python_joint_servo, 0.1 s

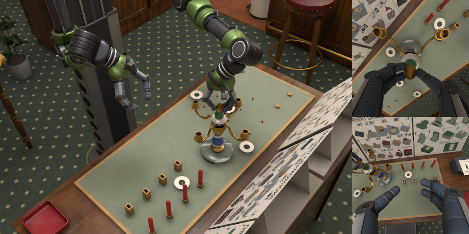R joints 18 1 130 50 -104 84, 522 -250 358, 57 0 -82, 0 -100 -1, 42, tips 0 -30 145, 12 29 147, -12 29 147. L joints -18 51 39 35 -109 66, 662 -25 259, 1 1 -100, -74 -67 -1, 18, tips 0 19 145, 12 -17 145, -12 -16 145. Torso joints 838. Base. Camera 1182 -725 1112, -50 48 -72, 72 70 -4
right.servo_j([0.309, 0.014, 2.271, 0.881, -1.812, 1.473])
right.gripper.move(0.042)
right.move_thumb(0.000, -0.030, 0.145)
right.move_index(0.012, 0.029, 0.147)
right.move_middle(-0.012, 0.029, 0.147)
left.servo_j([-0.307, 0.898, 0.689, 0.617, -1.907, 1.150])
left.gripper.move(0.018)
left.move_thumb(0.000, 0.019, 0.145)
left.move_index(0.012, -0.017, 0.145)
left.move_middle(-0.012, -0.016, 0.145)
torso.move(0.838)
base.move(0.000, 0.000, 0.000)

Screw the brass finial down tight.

right.servo_j([0.309, 0.015, 2.271, 0.882, -1.813, 1.474])
right.move_index(0.012, 0.028, 0.146)
right.move_middle(-0.012, 0.029, 0.146)
left.servo_j([-0.317, 0.964, 0.562, 0.552, -1.960, 0.955])
left.gripper.move(0.020)
left.move_thumb(0.000, 0.021, 0.145)
left.move_index(0.012, -0.019, 0.145)
left.move_middle(-0.012, -0.018, 0.145)
